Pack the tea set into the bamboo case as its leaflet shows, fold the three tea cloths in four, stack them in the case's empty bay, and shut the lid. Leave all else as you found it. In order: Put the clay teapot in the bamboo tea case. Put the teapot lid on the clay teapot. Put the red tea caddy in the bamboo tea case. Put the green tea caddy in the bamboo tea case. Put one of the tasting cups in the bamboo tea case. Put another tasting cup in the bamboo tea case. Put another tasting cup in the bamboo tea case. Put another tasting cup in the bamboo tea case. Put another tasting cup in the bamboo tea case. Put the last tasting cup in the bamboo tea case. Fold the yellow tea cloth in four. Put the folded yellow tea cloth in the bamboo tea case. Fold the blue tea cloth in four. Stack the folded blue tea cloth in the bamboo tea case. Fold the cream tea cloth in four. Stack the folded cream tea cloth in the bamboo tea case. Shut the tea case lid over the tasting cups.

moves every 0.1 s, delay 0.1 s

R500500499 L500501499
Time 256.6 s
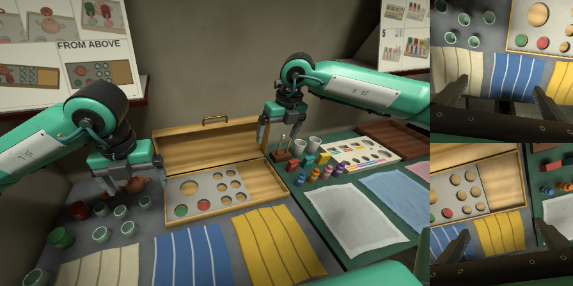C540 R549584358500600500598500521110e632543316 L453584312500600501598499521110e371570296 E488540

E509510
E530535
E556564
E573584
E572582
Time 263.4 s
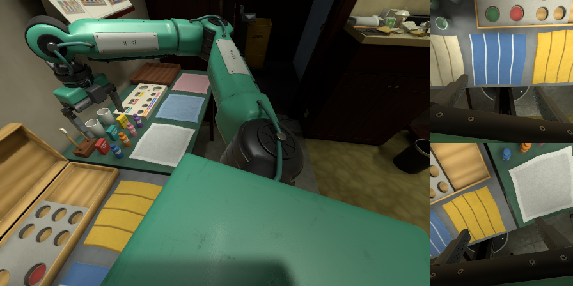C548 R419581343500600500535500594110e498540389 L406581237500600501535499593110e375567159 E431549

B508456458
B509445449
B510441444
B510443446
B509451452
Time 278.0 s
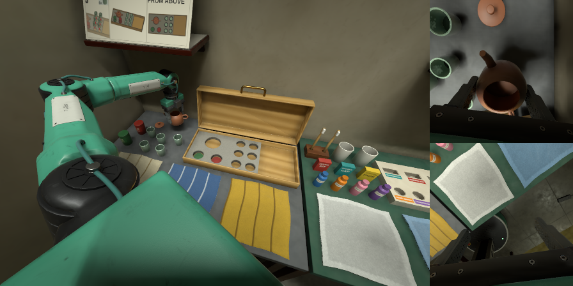C546 R633582265500600500574500433110e646541174 L447634430500600500560500580077e395561355 E543546

L504495455
L507497455
L518499462500501500500
L529500470500503500500
L538502478499505500500
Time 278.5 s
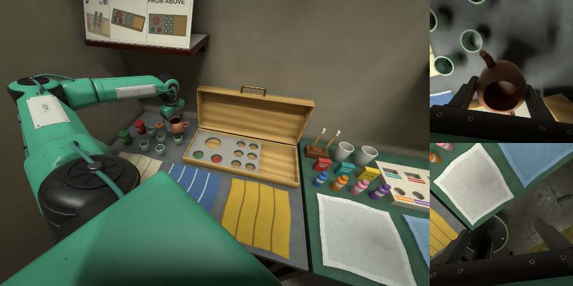C546 R633582265500600500574500433110e646541174 L453630409500600501561500579077e386557347 E543546

L542502482499506500500
L544502483500506500500
L544501483500506499500
L543502484500505499500
L541504487500505500500e526509519
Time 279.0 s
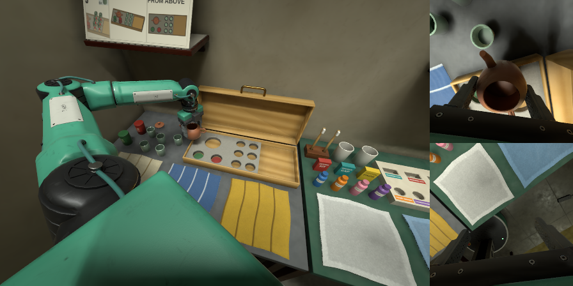C546 R633582265500600500574500433110e646541174 L475631400500600500569500573077e394561354 E543546

L536507492e527509518
L531510498500502499500e524508515
L527513502
L524514504
L519512503
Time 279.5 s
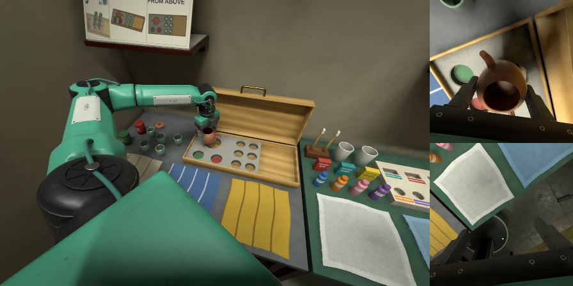C546 R633582265500600500574500433110e646541174 L493636398501600500572500570077e406566363 E543546

L513509502
L507504501
hold
hold
hold
L499503499
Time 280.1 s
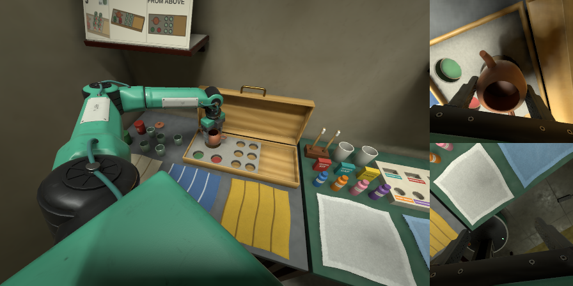C546 R633582265500600500574500433110e646541174 L498639399501600500572500570077e412569366 E543546

L499506499
L498511499
L499513500
L499513499
L499511499
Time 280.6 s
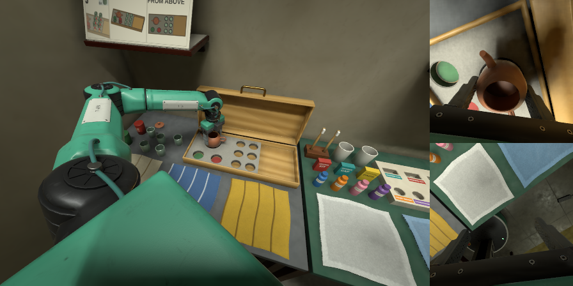C546 R633582265500600500574500433110e646541174 L497643400501600500572500570077e412570366 E543546

L499508499
L500505499
L500502499
hold
hold
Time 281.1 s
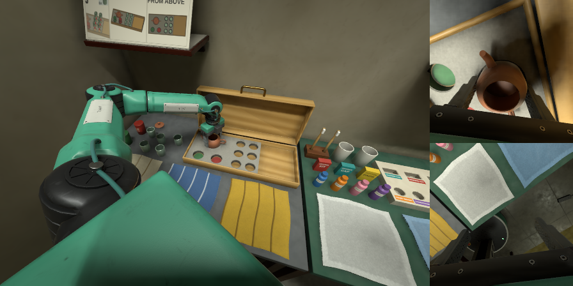C546 R633582265500600500574500433110e646541174 L497647399501600500572500570077e413571366 E543546

L500501499
hold
hold
L499500500
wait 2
L500501499500500501513
hold
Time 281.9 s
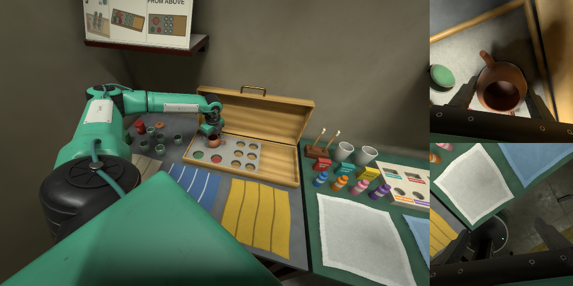C546 R633582265500600500574500433110e646541174 L497647400501600500572500570077e413571366 E543546

hold
hold
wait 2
L499496499
L499490499
L500483500
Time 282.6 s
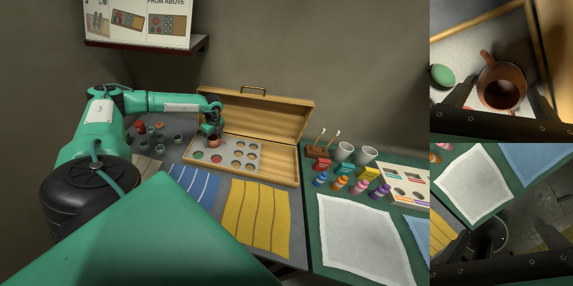C546 R633582265500600500574500433110e646541174 L497646399500600500572500570090e413571366 E543546

L500478500
L500475499
L500475499
L499480499
L499487499
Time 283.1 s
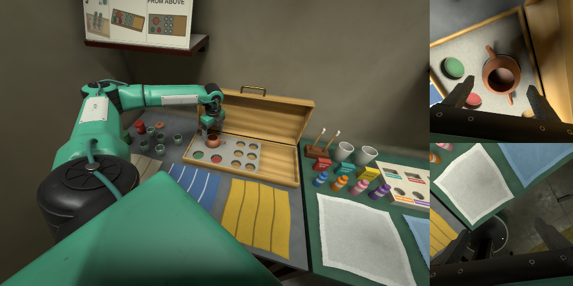C546 R633582265500600500574500433110e646541174 L497634400500600500572500570090e412569366 E543546

L500494499
L500498500
hold
hold
L491500497
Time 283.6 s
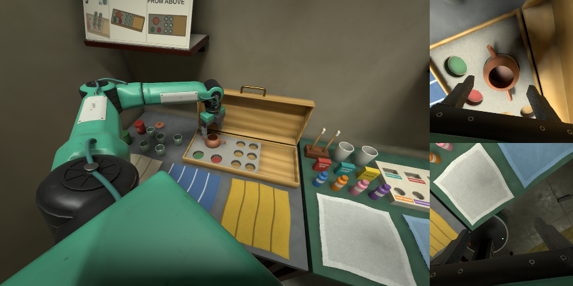C546 R633582265500600500574500433110e646541174 L497632400500600500572500570090e411568365 E543546

L481499496
L468497496
L459496497500500499497
L455498502
L456500507500500500497
